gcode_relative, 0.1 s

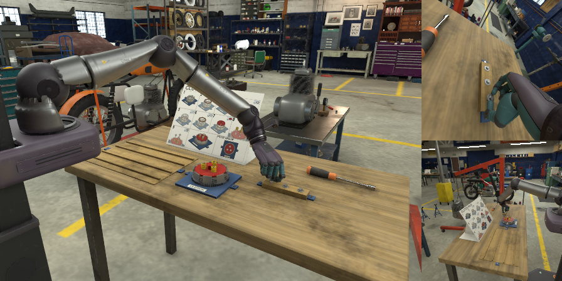R 571 -384 22, -1 -2 -100, -32 -95 2, 7, tips 18 31 107, 18 61 108, 7 45 63, -10 42 57, -21 41 52. Base. Camera -244 -780 489, 73 59 -34, 63 -78 0

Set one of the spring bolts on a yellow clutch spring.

G91 G1 X0.1 Y0.0 Z6.8 A0.0 B0.0 C0.0 S4.2
M100 (middle) 0.0 0.1 1.0
M100 (ring) 0.4 -0.2 1.2
